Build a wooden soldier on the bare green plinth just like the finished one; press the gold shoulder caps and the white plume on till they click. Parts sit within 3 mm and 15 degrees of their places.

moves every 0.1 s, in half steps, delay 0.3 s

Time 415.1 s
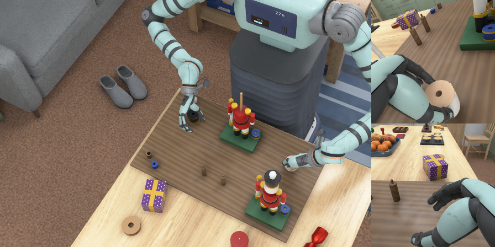C559 R467910496544576451422504437048t513510605i520570606m505569605e434871600 L553920461489593536595499532025t512488605i513437605m505462553e640877496

R409522446516512516500t500498500i500499500m500501500 L483494523501448502500e468546541
R414520450515510514500 L485494522500448500500e455556546
R423518454514510513500t500498500m500501500 L487498521500452500500
R441514465511508512500 L488504519498460501500
R464508477508504509500 L491510512498468501500
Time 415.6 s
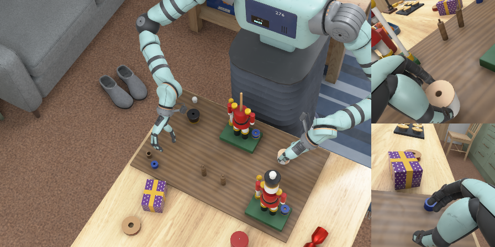C559 R440917480528587460416502445044t513512604i520569605m505568605e431865584 L547918467473593526568499574025t512488605i513437605m505462553e643883509

R484506488504502507500 L496518509500478500500
R498502497e504494479 L501522506500488500500
R504500502 L504524502
L503520501
L503516501500500500500
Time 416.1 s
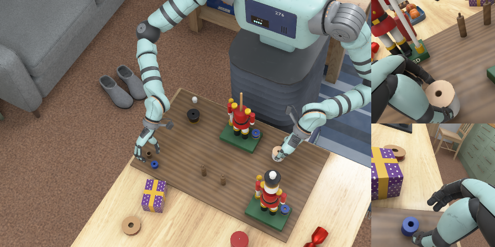C559 R426920472519592466414499449045t512511604i520568605m505568605e432862573 L543921471466593516542500591025t512488605i513437605m505462553e635894523

L504512500
L504508500
hold
hold
hold
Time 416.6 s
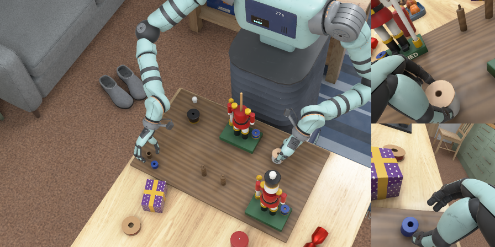C559 R426920472519592466414499450045t512511604i520568605m505568605e432861573 L543925471466593515541500591025t512488605i513437605m505462553e634894525

hold
hold
R506498503 L505502502
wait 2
R509516495502500499500t500501500i500499500m500499500 L503504501
R513532490t500505500i500495500m500495500
R515536489
